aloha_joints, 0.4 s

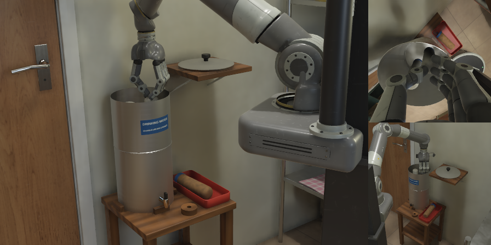R joints -9 50 -44 80 13 77 100, 663 -195 899, -3 0 -100, -94 -33 3, 4, tips 0 -15 175, 30 11 178, 0 12 176, -30 11 178. Torso joints 707. Base. Camera -350 1169 1356, 51 -80 -32, -84 -53 -3
[-0.162, 0.876, -0.763, 1.403, 0.235, 1.337, 1.742, 0.02, 0.000, -0.015, 0.175, 0.030, 0.011, 0.178, 0.000, 0.012, 0.176, -0.030, 0.011, 0.178, 0.707, 0.000, 0.000, 0.000]

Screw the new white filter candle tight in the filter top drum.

[-0.204, 0.910, -0.855, 1.390, 0.271, 1.411, 2.031, 0.01, 0.000, -0.012, 0.174, 0.030, 0.011, 0.178, 0.000, 0.013, 0.178, -0.030, 0.011, 0.178, 0.707, 0.000, 0.000, 0.000]
